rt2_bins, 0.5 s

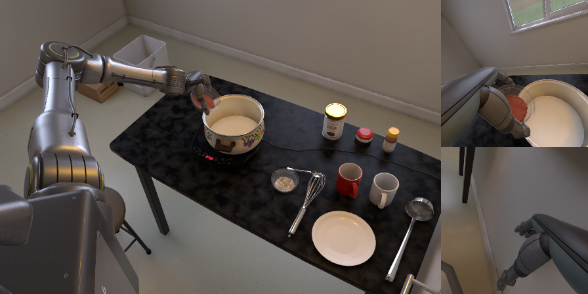R 345 -192 499, 0 0 -100, 100 0 0, 114, tips 18 -13 147, 25 124 148, 5 125 149, -15 125 145, -33 123 122. L 358 908 1009, 31 6 -95, -18 -98 -12, 102, tips 18 4 148, 25 -118 149, 5 -115 149, -15 -110 145, -33 -111 128. Camera 293 -176 1911, 6 68 -73, 98 -17 -8

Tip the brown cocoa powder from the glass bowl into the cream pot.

0 128 128 128 128 128 128 0 128 128 128 128 128 128 128 128 128 128 128 128 128 128 128 140 126 126 170 220 136 61 128 128 128 128 128 128 128 128 128 128 128 128 128 128 128
